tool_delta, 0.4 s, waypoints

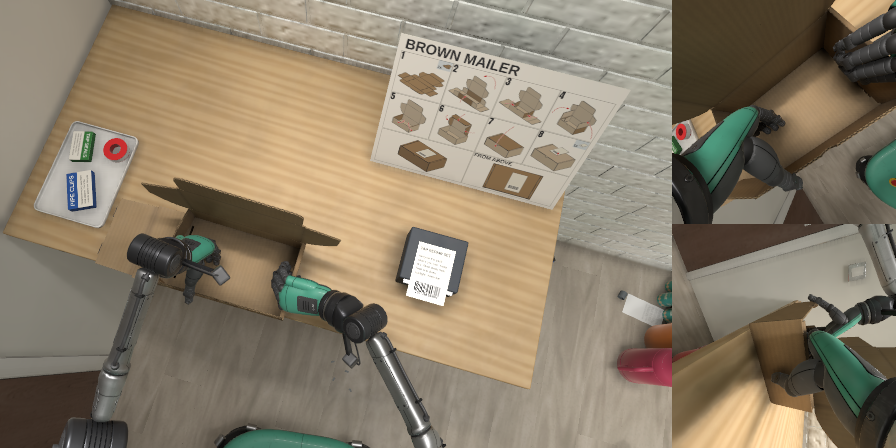R -90 986 141, -20 76 62, -98 -16 -13, 4, tips 19 36 125, 19 56 122, 5 53 122, -13 55 120, -27 59 109. L -267 954 138, -14 88 -45, -28 -47 -84, 87, tips 12 4 124, 21 -98 126, 4 -98 125, -12 -98 121, -28 -98 106. Base. Camera 1874, 0 97 25, 100 0 0

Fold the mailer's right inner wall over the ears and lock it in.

R504498504501507501496t503545474i501489496m500498498r500500500l501500499 L497500530503502496481t501487501i500500500m500500500r500500501l500500500 B500500499
